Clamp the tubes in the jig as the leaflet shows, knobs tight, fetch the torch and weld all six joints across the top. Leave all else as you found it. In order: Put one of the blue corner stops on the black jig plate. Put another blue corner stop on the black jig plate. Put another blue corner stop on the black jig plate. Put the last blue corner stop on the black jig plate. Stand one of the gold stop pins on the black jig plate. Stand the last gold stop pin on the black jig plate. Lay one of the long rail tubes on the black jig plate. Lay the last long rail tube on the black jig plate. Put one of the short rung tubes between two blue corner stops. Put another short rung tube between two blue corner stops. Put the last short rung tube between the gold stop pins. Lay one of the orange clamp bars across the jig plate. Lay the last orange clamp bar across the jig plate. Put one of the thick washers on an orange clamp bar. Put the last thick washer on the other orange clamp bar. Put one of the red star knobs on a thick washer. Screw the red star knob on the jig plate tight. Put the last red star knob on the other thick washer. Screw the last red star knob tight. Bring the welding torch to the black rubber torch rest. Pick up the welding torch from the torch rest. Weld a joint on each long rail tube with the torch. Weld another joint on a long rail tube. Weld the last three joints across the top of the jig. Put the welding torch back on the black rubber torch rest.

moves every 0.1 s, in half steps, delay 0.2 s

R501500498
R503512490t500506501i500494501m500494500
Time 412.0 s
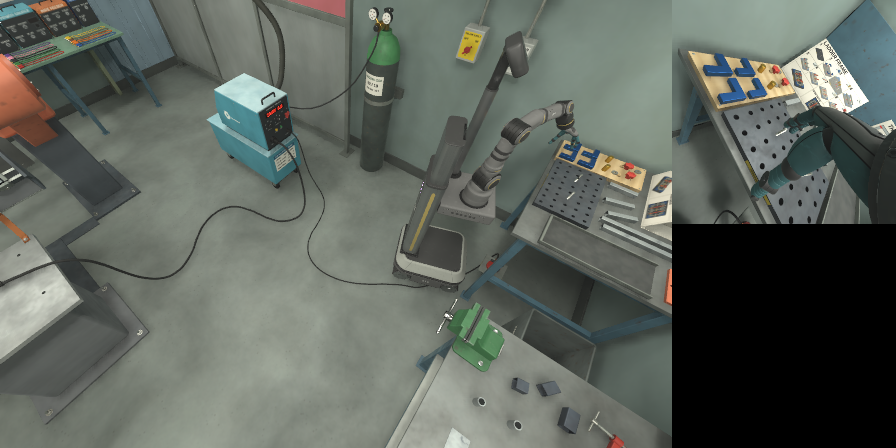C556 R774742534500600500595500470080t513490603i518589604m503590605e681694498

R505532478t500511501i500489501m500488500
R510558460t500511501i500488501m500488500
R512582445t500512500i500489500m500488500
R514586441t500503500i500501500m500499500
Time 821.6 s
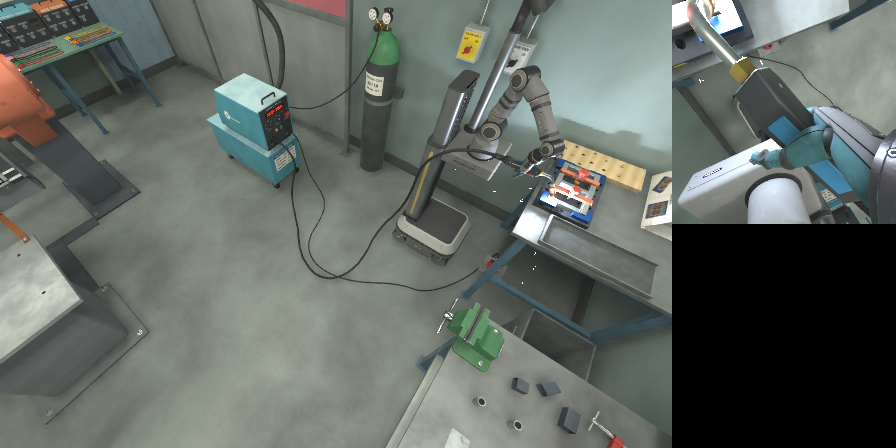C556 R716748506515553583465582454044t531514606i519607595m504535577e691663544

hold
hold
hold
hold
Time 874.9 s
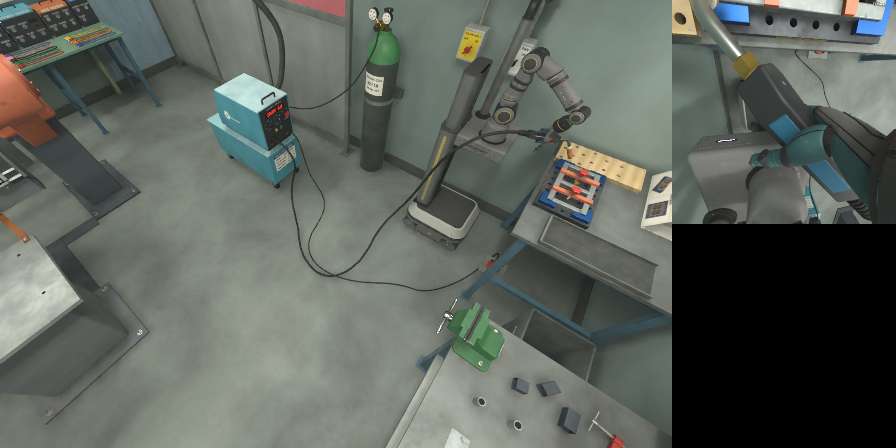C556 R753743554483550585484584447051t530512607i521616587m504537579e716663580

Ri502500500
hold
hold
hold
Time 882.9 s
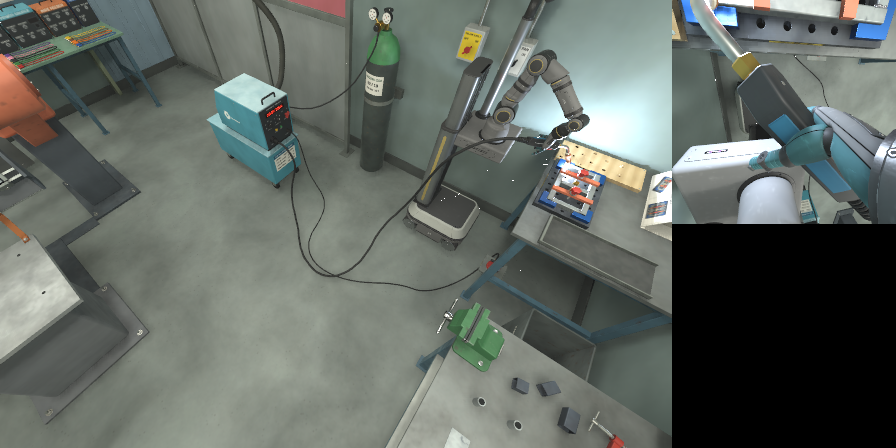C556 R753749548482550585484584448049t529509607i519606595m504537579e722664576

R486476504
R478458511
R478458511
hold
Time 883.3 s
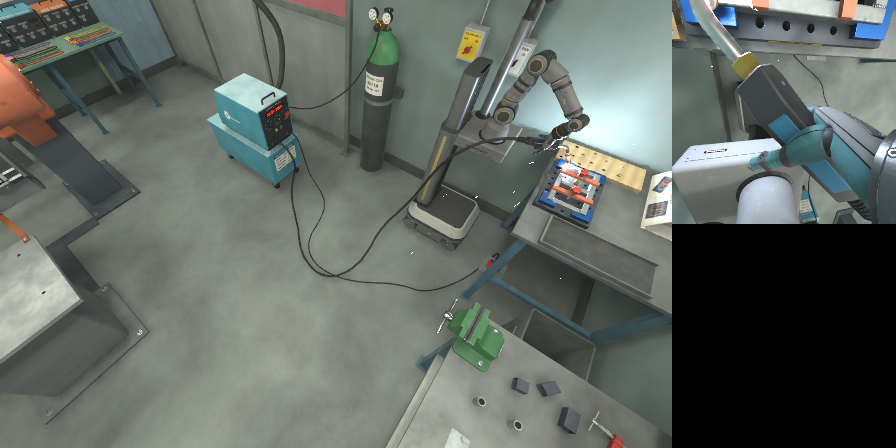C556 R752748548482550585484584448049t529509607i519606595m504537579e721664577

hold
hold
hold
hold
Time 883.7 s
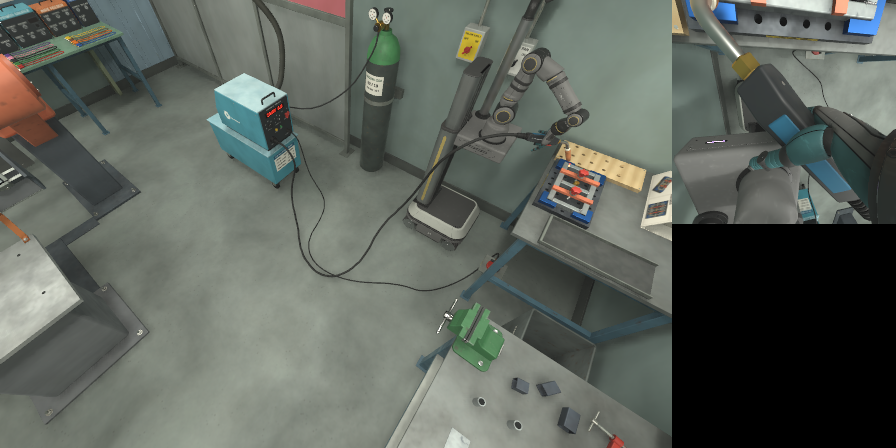C556 R750743550483550585484584447049t529509607i519606595m504537579e716663579

hold
hold
hold
hold
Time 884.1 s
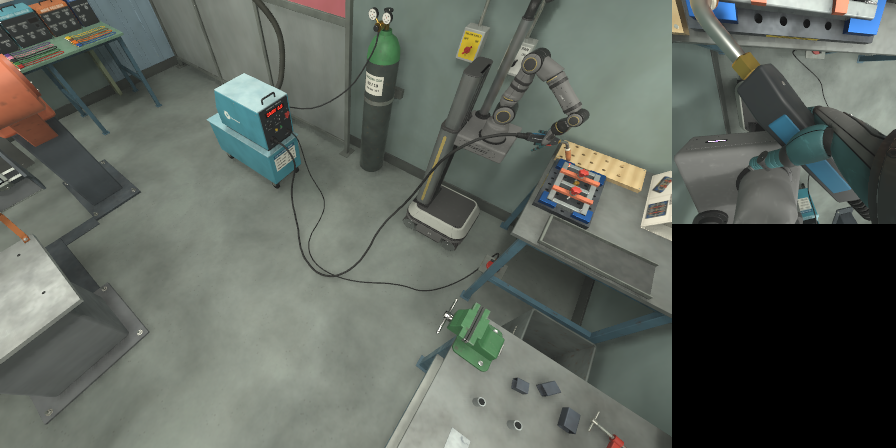C556 R750743550483550585484584448049t529509607i519606595m504537579e716663579

hold
hold
hold
Ri501505497
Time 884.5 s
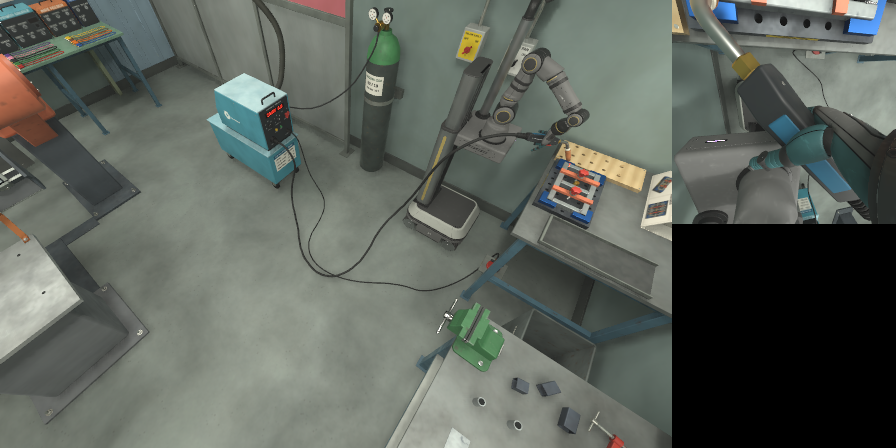C556 R750743550482550585484584448049t529509607i519606595m504537579e716663579

Ri502507494
hold
Ri502505495
Ri502505495
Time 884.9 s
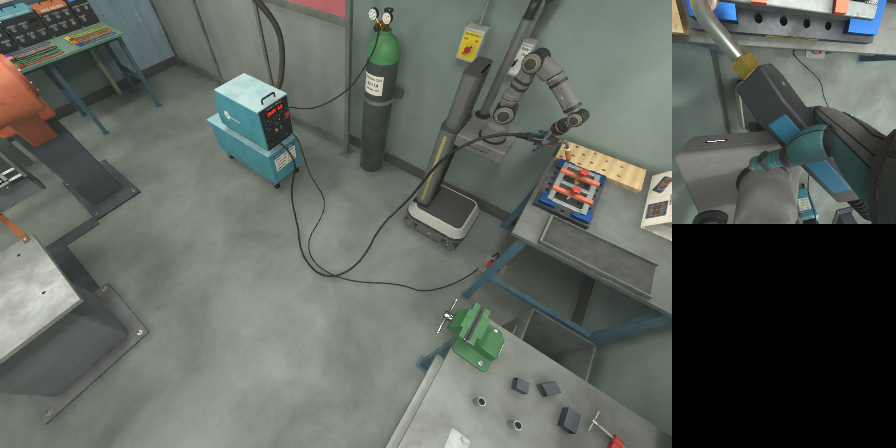C556 R750743550482550585484584448053t529509607i520613590m504537579e716663579

Ri501505495
Ri501505494
hold
hold
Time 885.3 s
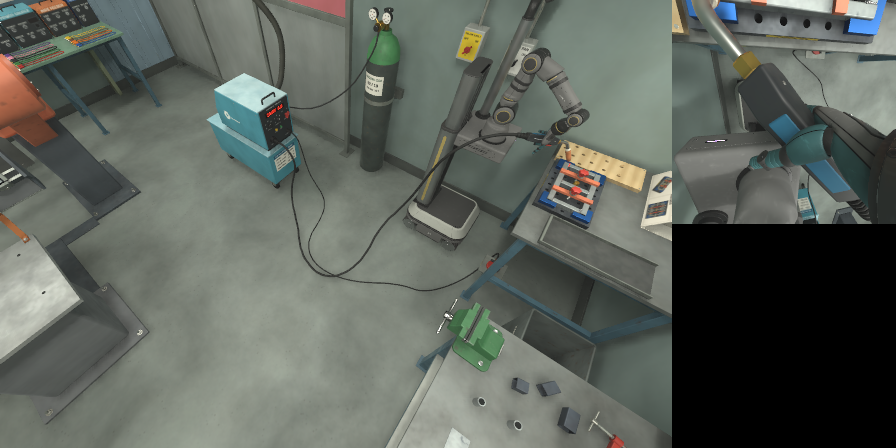C556 R750743550482550585484584448055t529510607i522619584m504537579e716663579

hold
hold
Ri498489511
Ri498488512
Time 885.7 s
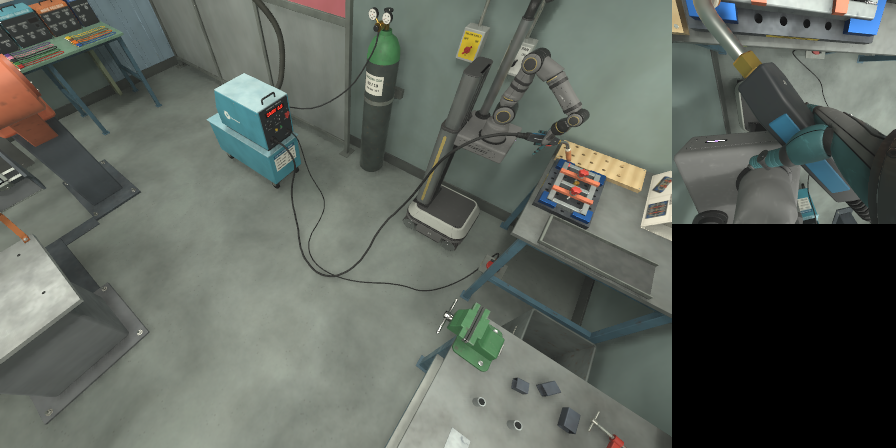C556 R750743550482550585484584447056t529510607i522622580m504537579e716663579

Ri499491510
Ri501499501
hold
hold
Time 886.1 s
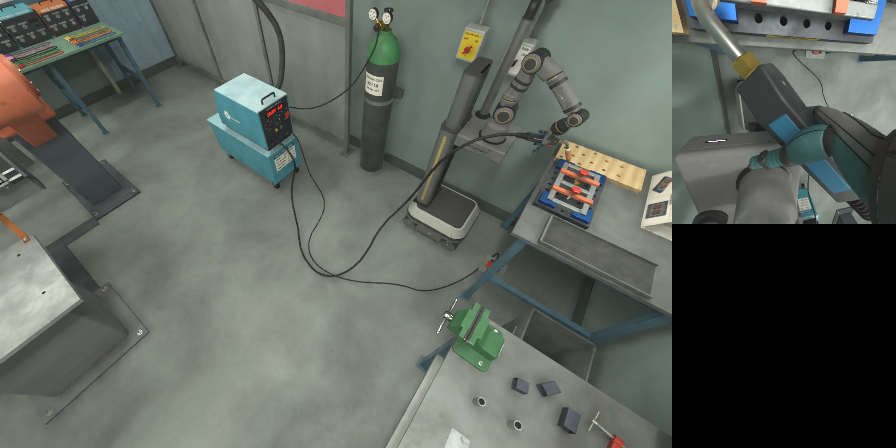C556 R750743550482550585484584447052t529510607i520613589m504537579e716663579

Rt501521499m500491490
hold
hold
Ri499490508
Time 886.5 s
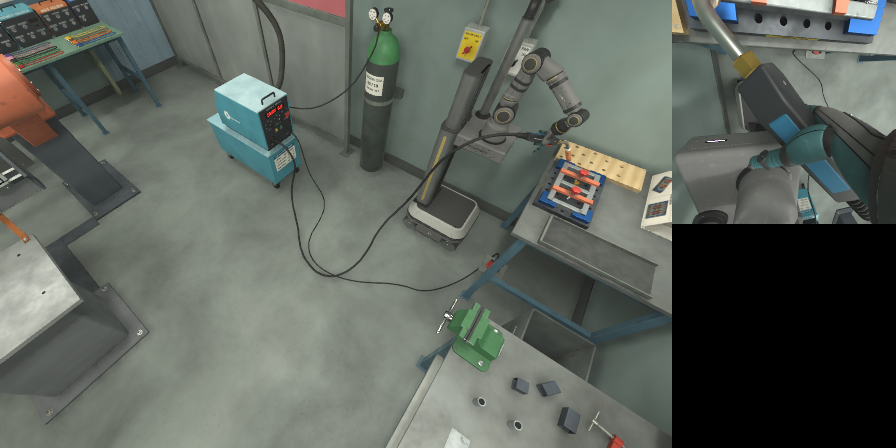C556 R750743550482550585484584448054t529510607i521616587m504537579e716663579

hold
Ri499492507
Ri500498502
hold
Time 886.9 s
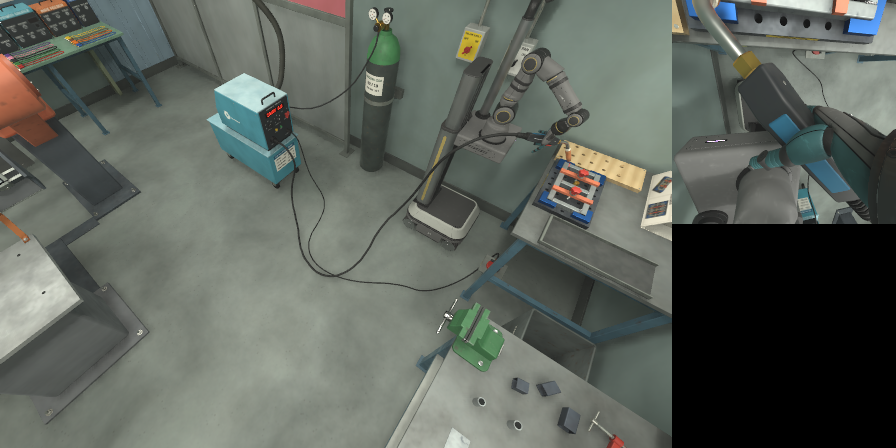C556 R750743550482550585484584447051t529510607i520611591m504537579e716663579

hold
Ri500495504
hold
hold
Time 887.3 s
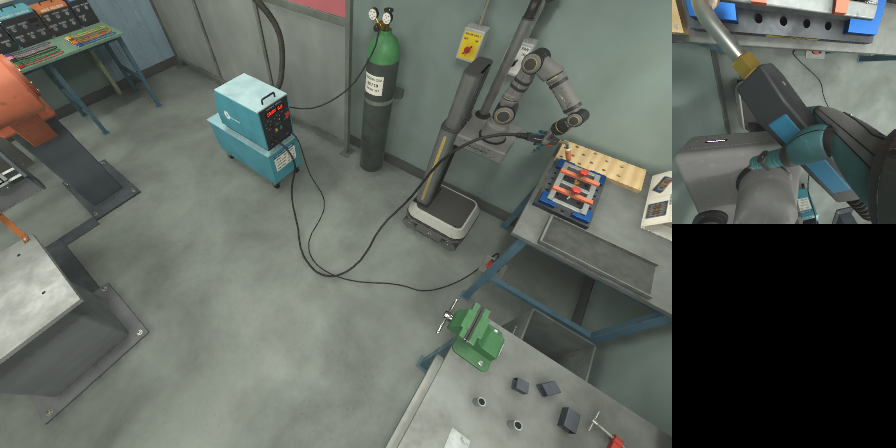C556 R750743550482550585484584448052t528510607i520613590m504537579e716663579

hold
R519492490500504513500
R542490482
R565492474500506513500
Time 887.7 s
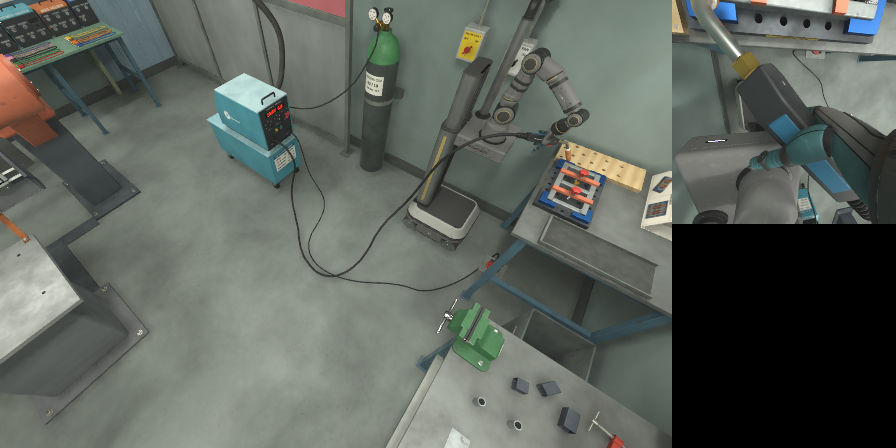C556 R750743550482550585484584448052t528510607i520612591m504537579e716663579

R577494467500506513500
R583496465500508513500
R585496465500508513500
R585498465500508513500
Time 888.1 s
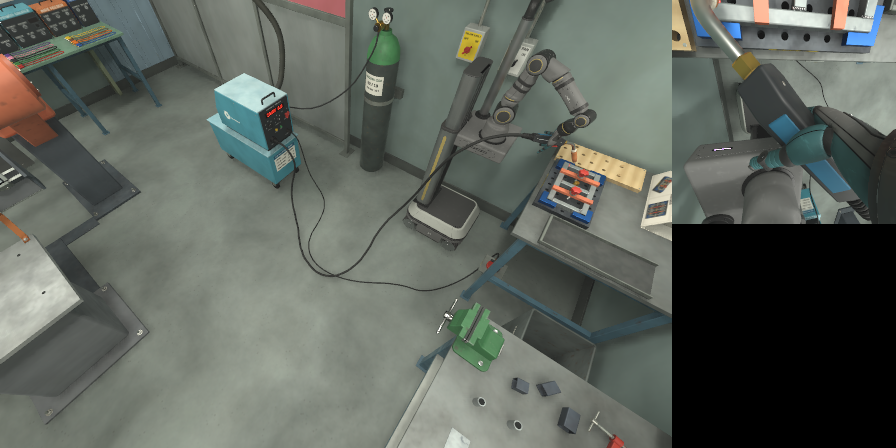C556 R759743546484550585483583448052t528510607i520612591m504537580e725664575

R584498466500508513500
R576498469501508514500
R565498474501508514500
R544498483
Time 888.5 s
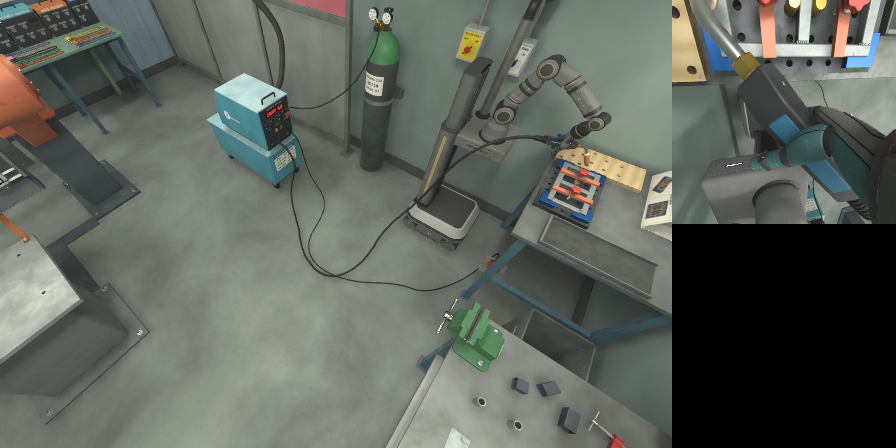C556 R771743541486550585481583448052t528510607i520611591m504537580e733667570

hold
hold
hold
hold
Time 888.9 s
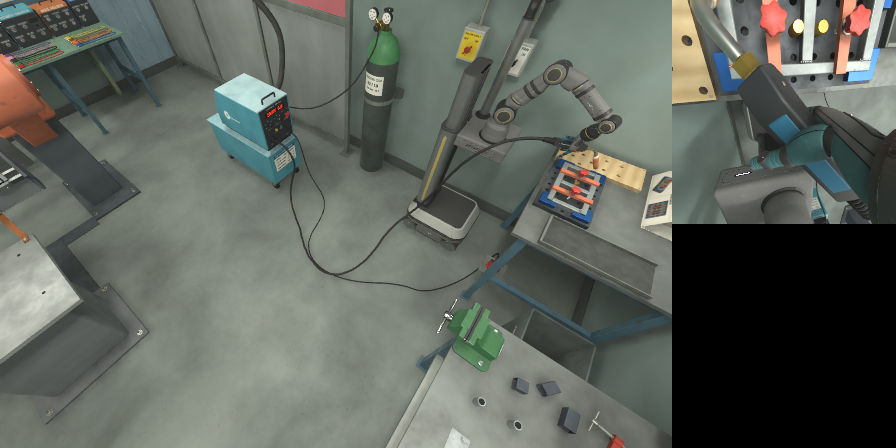C556 R779743538488550586480583449052t528510607i520611591m504537580e739670567

hold
hold
hold
hold
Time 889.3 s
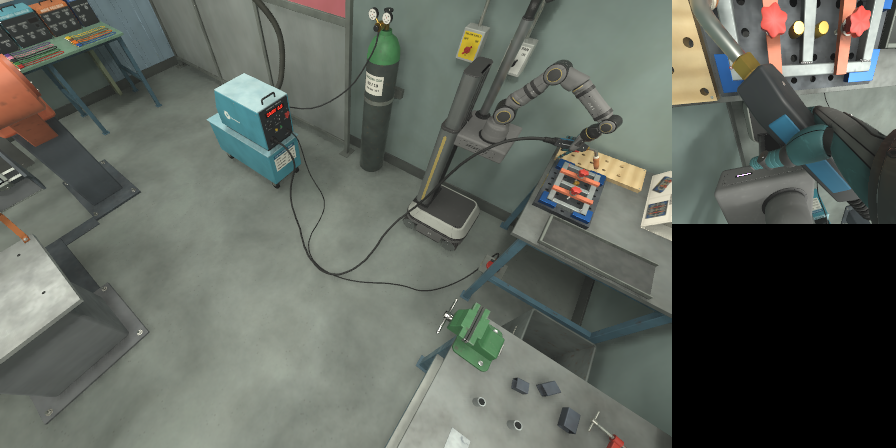C556 R779743538489550586480583449052t528510607i520611591m504537580e739670567

hold
hold
hold
Ri500495504
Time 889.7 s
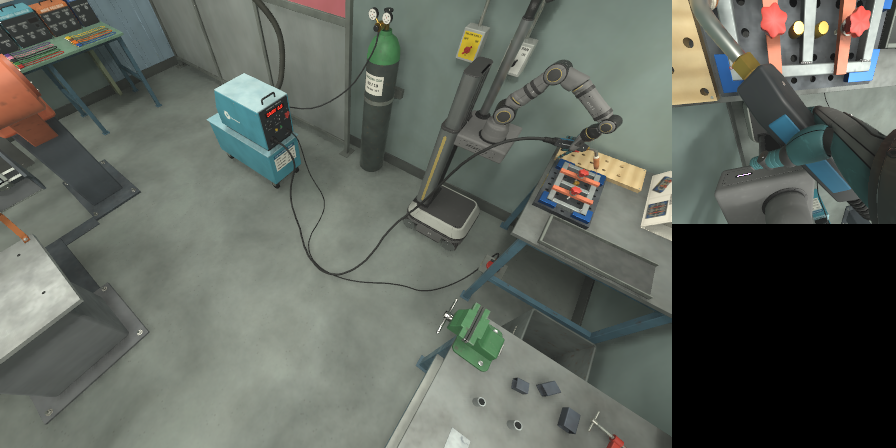C556 R779743538489550586480583449052t528510607i520611591m504537580e739670567

Ri499488508
hold
Ri499490507
Ri500495504
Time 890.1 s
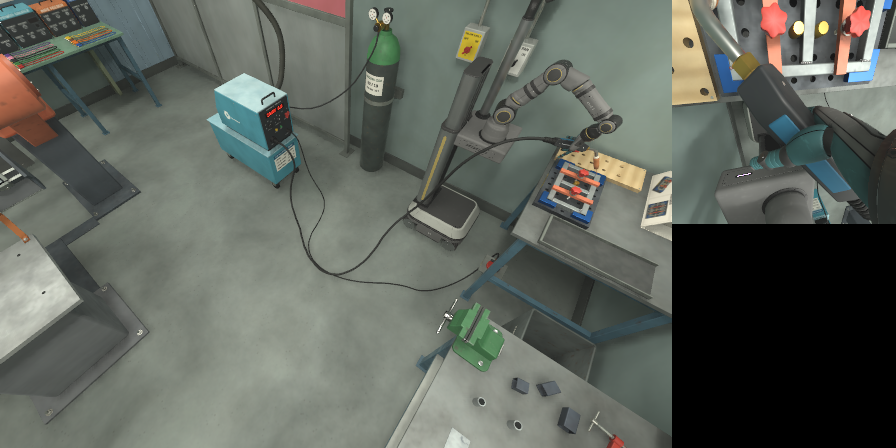C556 R779743538489550586480583449051t528510607i520610592m504537580e739670567

Ri500496503
hold
hold
hold
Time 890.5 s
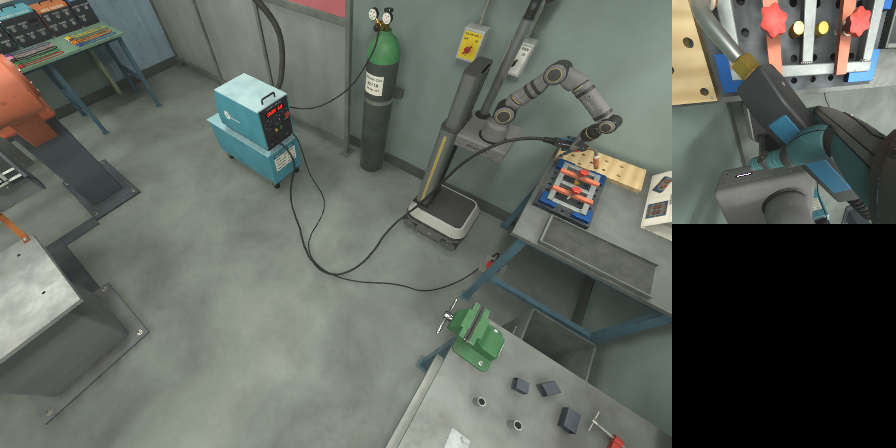C556 R779743538489550586480583449050t528509607i520608594m504537580e739670567

R502498496
R503502495
R506506494
R506508494
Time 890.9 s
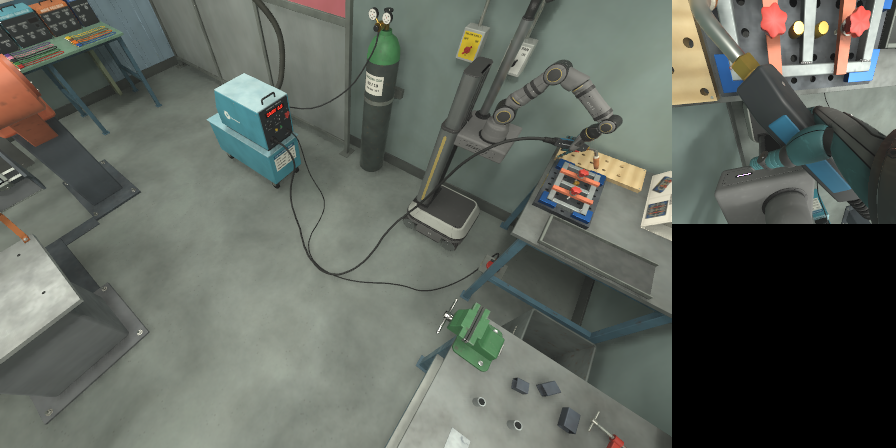C556 R779743538489550586480583449050t528509607i520608594m504537580e739670567

R505506496
R502502496
hold
hold
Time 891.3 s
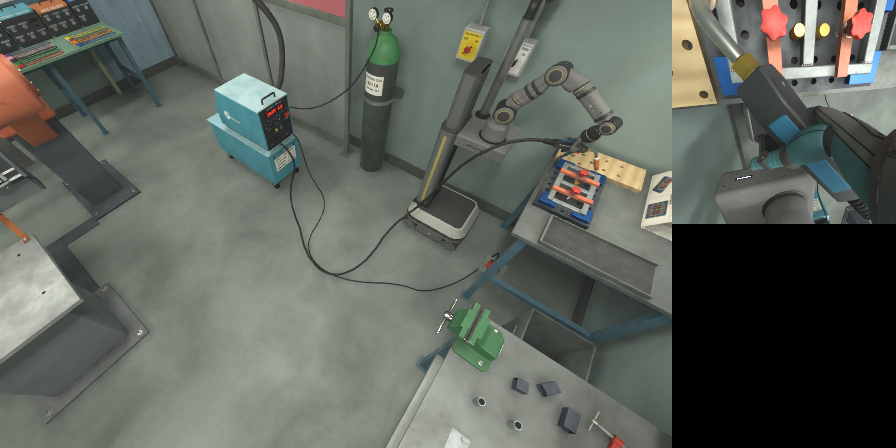C556 R780745537489550586480583449050t528509607i520608594m504537580e740670566

hold
R497498505
R500500509
R504510505
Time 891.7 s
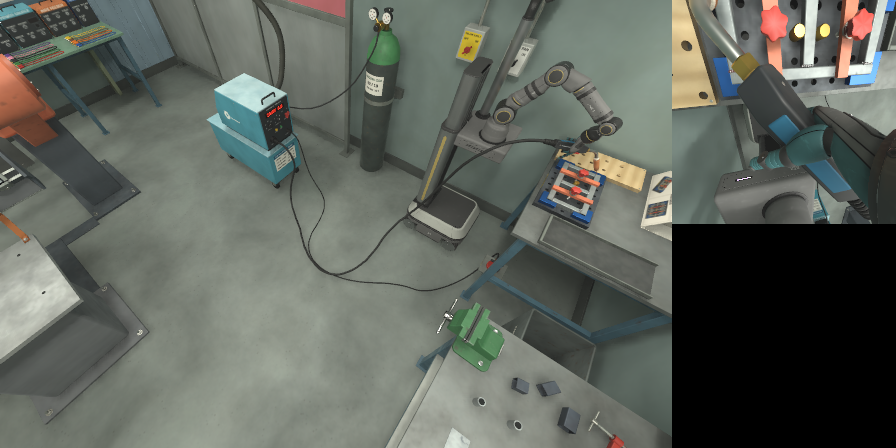C556 R780745537489550586480583449050t528509607i520608594m504537580e741671566

R513520498
R511522492
R509516491
R501506494
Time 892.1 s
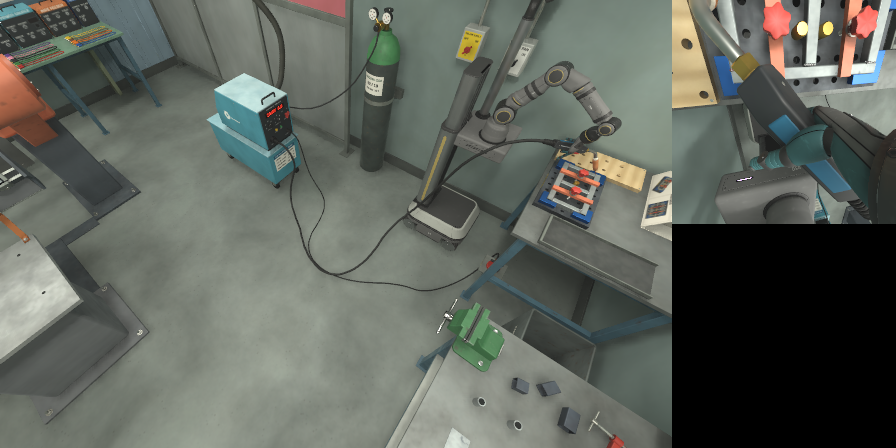C556 R781747537489550586480583449050t528509607i520608594m504537579e742671565

R498500495
hold
R496496495
hold
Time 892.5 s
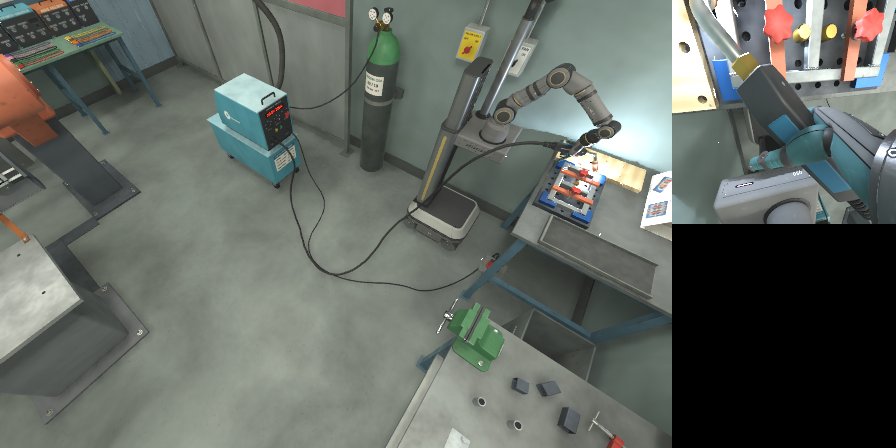C556 R782749537489550586480583449050t528509607i520608594m504537580e743672564

R496494495
hold
R496496495
hold
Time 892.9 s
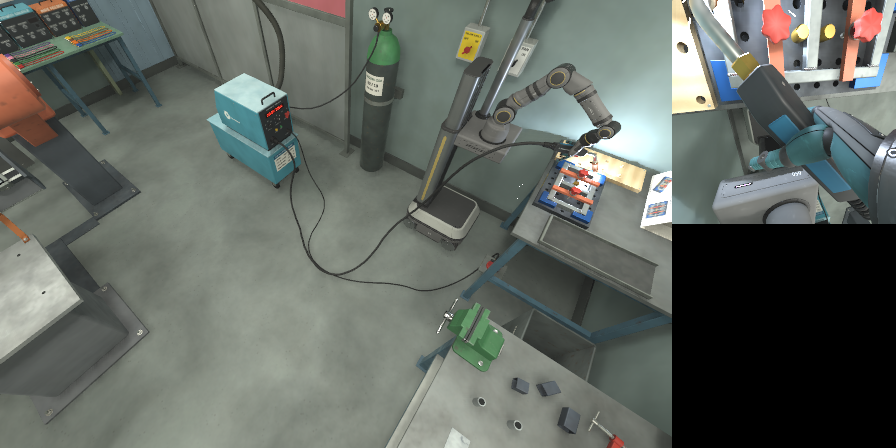C556 R782749536489550586480583449050t528509607i520608594m504537580e743672564

R496496495
hold
R496496495
hold
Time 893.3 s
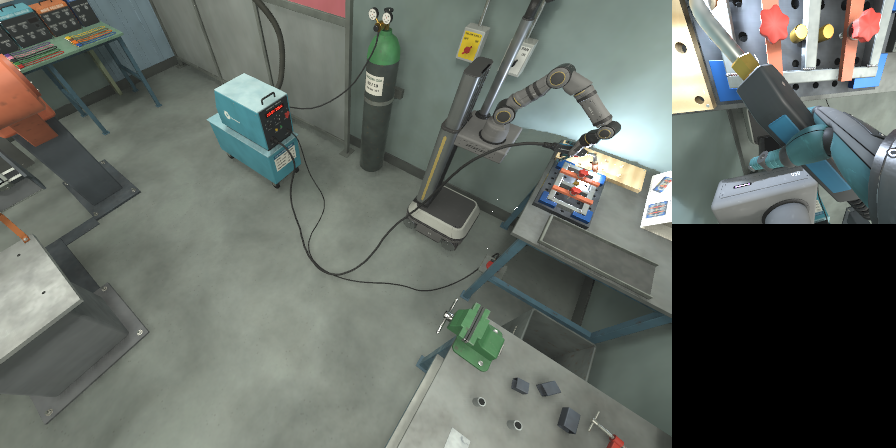C556 R781749535489550586480583449050t528509607i520608594m504537580e743672564

R496496495
hold
R496496495
R496496495
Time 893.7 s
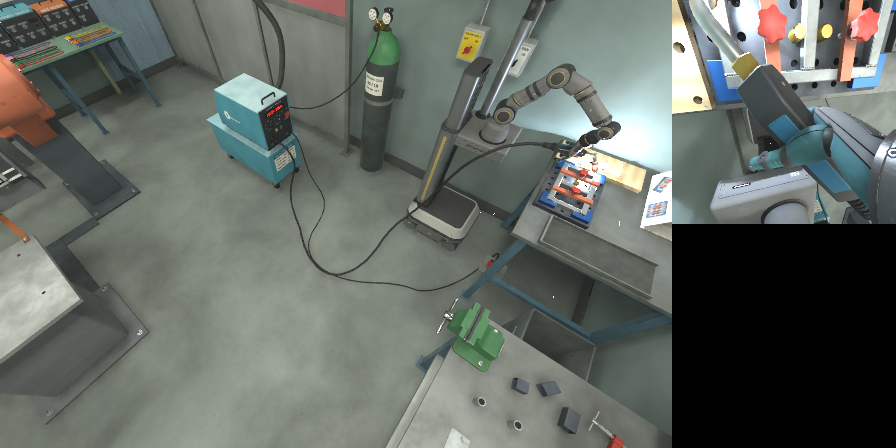C556 R781749535489550586480583449050t528509607i520608594m504537580e743672564

hold
R496496495
hold
R496496495
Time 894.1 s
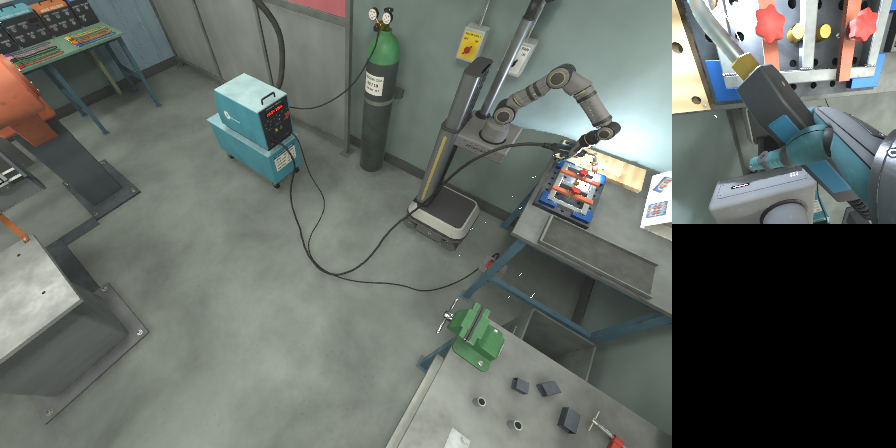C556 R780749534489550586480583449050t528509607i520608594m504537580e743672564

hold
R496496495
hold
R496496495
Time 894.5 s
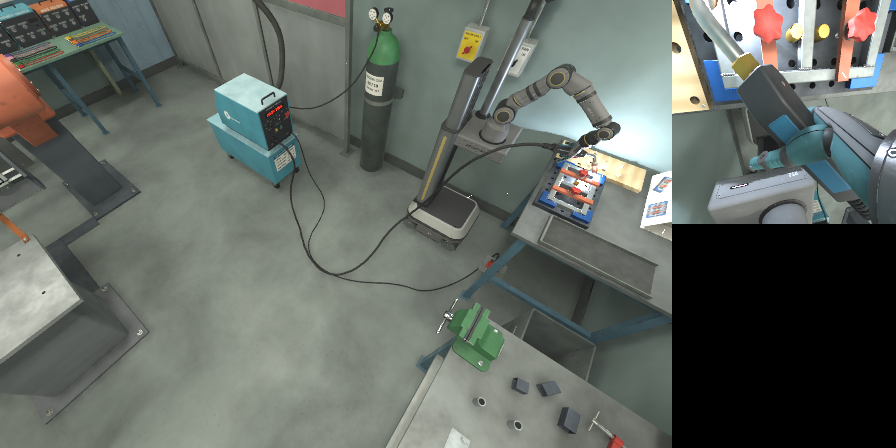C556 R780749534489550586480583449050t528509607i520608594m504537580e743672563

hold
R497494496
R497494496
R496496495
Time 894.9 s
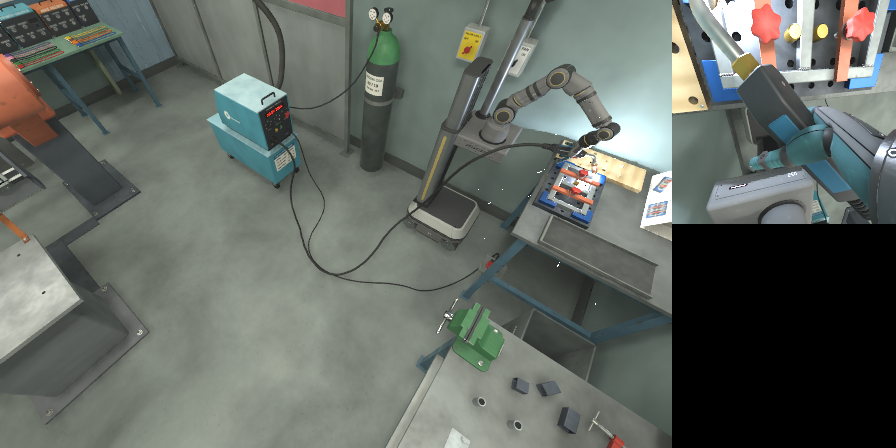C556 R779749533489550586480583449050t528509607i520608594m504537580e743672563

R496496495
R496496495
R497496496
hold
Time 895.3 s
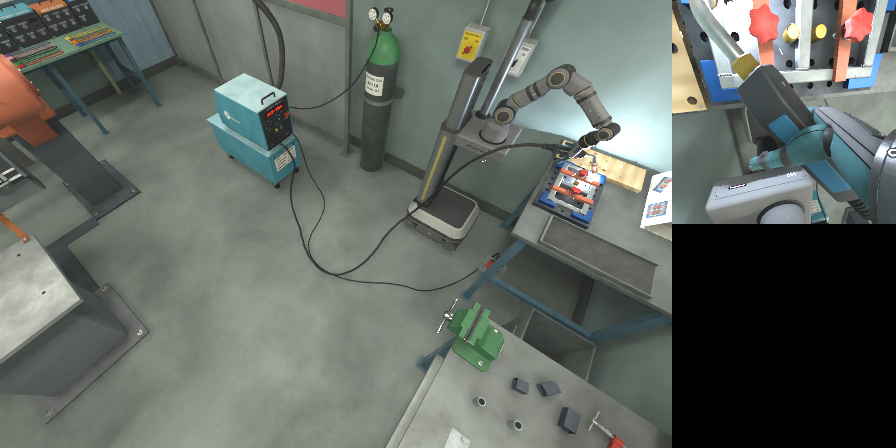C556 R779749533489550586480583449050t528509607i520608594m504537580e742672563

R496492498
R487476507
R477458513
R477458513
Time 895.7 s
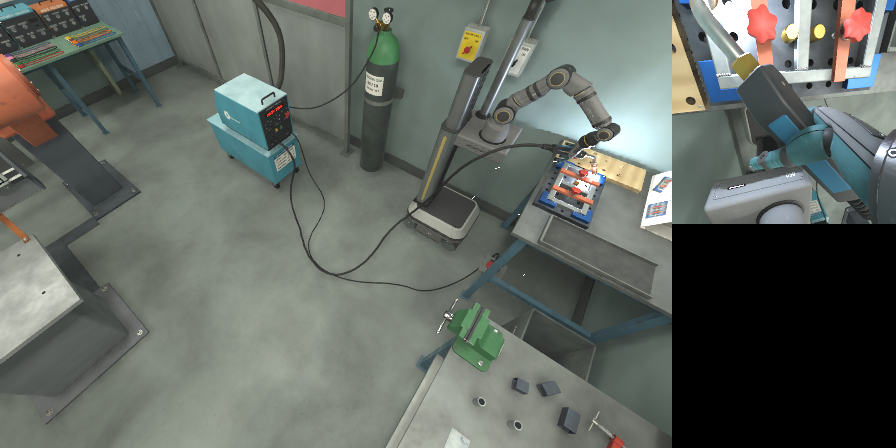C556 R779749532489550586480583449050t528509607i520608594m504537580e742672563

hold
hold
hold
hold
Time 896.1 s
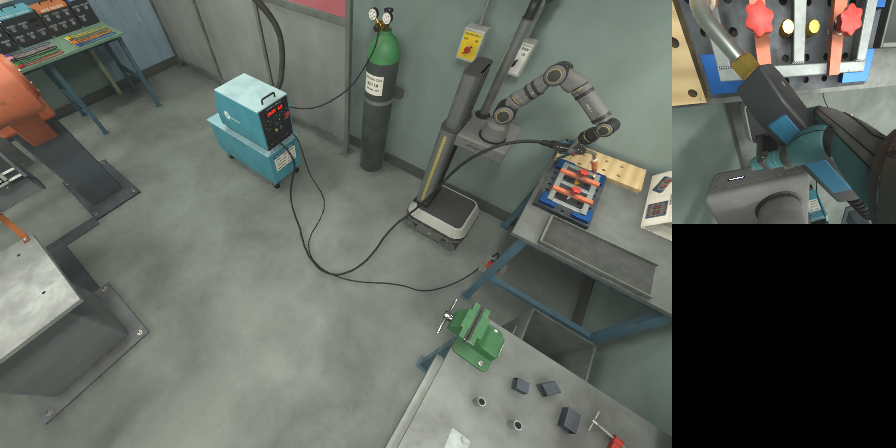C556 R776744534489550586480583448050t528509607i520608594m504537580e739670565

hold
hold
R500496500
hold
